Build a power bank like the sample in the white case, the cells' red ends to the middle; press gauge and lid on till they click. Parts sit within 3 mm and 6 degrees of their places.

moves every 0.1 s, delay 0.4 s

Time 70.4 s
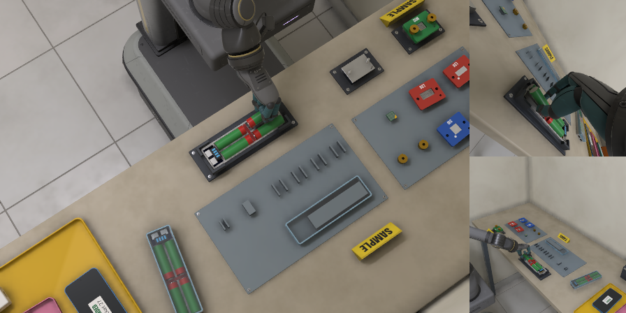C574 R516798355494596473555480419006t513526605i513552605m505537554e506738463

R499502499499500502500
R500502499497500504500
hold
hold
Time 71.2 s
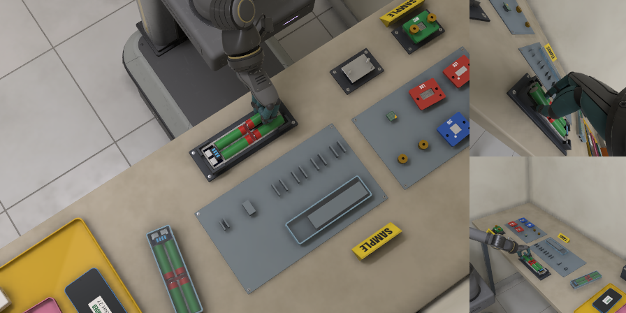C574 R516799355492595471556480419006t513526605i513552605m505537554e506738463

Rt500499500i500501500
Rt500499500i500502500
Rt500499500i500503500
Rt500498500i499504500
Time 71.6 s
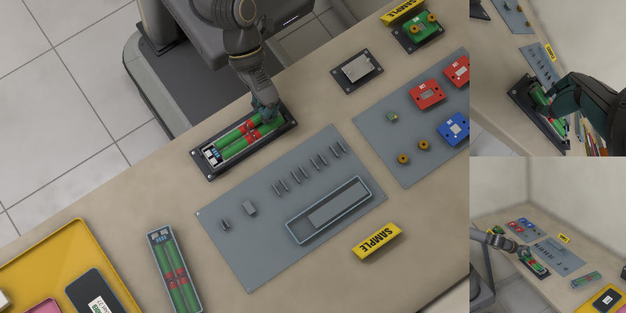C574 R516799355491595471556480420007t513525605i513552605m505537554e506738463

Rt500495499i499508500m500500501
Rt500496499i499509500m500499503
Ri500509500m500500506
Ri500509501m500500505
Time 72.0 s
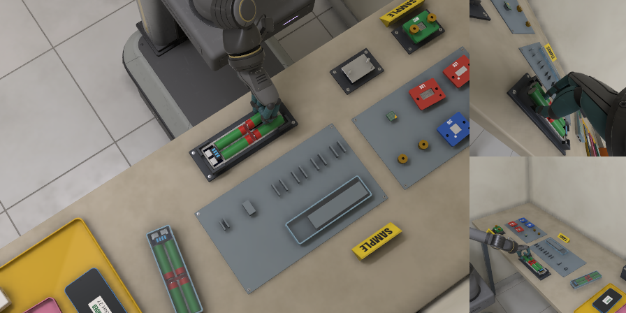C574 R516799355491595471556480420009t513523605i513553605m505537554e506738463

Ri499509501m500500504
R501497498502500502500i499510501m500500502
R502494498503500503500i499510502m500500502
R505491494504500505500i499510502
